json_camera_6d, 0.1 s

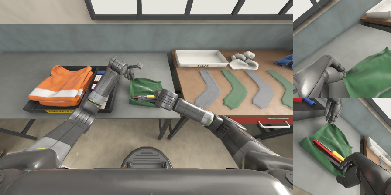R 65 37 608, 0 58 82, 0 -82 58, 20, tips 15 29 125, 21 64 126, 4 64 126, -12 65 121, -28 66 109. L -101 -136 692, 11 54 83, 0 84 -55, 0, tips 17 -46 125, 22 -56 127, 4 -44 124, -13 -47 121, -28 -49 109. Base. Head 0 52. Camera 562, 0 -58 -82
{"right": {"position": [0.065, 0.037, 0.608], "rotation": [-1.000, -0.001, 0.005, 0.004, -0.817, 0.577], "gripper": 0.020, "thumb": [0.015, 0.029, 0.125], "index": [0.021, 0.064, 0.126], "middle": [0.004, 0.064, 0.126], "ring": [-0.012, 0.065, 0.121], "little": [-0.028, 0.066, 0.109]}, "left": {"position": [-0.101, -0.136, 0.692], "rotation": [0.994, -0.057, -0.090, -0.002, 0.837, -0.548], "gripper": 0.000, "thumb": [0.017, -0.046, 0.125], "index": [0.022, -0.056, 0.127], "middle": [0.004, -0.044, 0.124], "ring": [-0.013, -0.047, 0.121], "little": [-0.028, -0.049, 0.109]}, "base": [0.000, 0.000, 0.000], "head": [0.002, 0.908]}

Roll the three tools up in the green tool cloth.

{"right": {"position": [0.065, 0.038, 0.609], "rotation": [-1.000, -0.001, 0.005, 0.004, -0.817, 0.577], "gripper": 0.020, "thumb": [0.015, 0.029, 0.125], "index": [0.021, 0.064, 0.126], "middle": [0.004, 0.064, 0.126], "ring": [-0.012, 0.064, 0.122], "little": [-0.028, 0.066, 0.109]}, "left": {"position": [-0.101, -0.136, 0.692], "rotation": [0.994, -0.057, -0.090, -0.002, 0.837, -0.548], "gripper": 0.000, "thumb": [0.022, -0.092, 0.095], "index": [0.018, -0.023, 0.111], "middle": [0.006, -0.034, 0.118], "ring": [-0.013, -0.047, 0.122], "little": [-0.028, -0.049, 0.109]}, "base": [0.000, 0.000, 0.000], "head": [0.001, 0.908]}
